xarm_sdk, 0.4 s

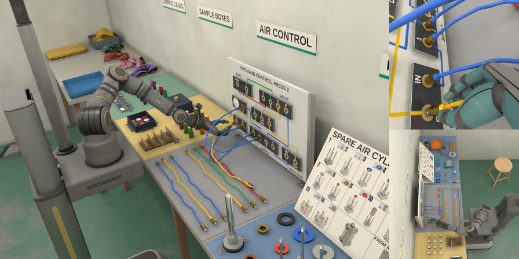R 612 19 85, 99 7 -8, 0 -76 -65, 12, tips 13 27 104, 18 52 105, 3 51 106. Base. Camera -82 -1285 881, 33 81 -48, 89 -44 -12
arm.set_servo_cartesian([611.6, 19.2, 85.5, -97.0, -49.4, -80.7])
arm.set_gripper_position(129)
arm.move_thumb(12.7, 26.7, 104.5)
arm.move_index(17.7, 51.9, 105.3)
arm.move_middle(3.5, 51.2, 105.6)
base.move(0.0, 0.0, 0.0)

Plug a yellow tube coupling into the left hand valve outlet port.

arm.set_servo_cartesian([611.6, 19.0, 84.7, -97.0, -49.4, -80.7])
arm.set_gripper_position(0)
arm.move_thumb(13.3, 36.7, 101.9)
arm.move_index(17.7, 44.8, 103.7)
arm.move_middle(3.5, 46.5, 104.1)
base.move(0.1, 0.1, 0.0)
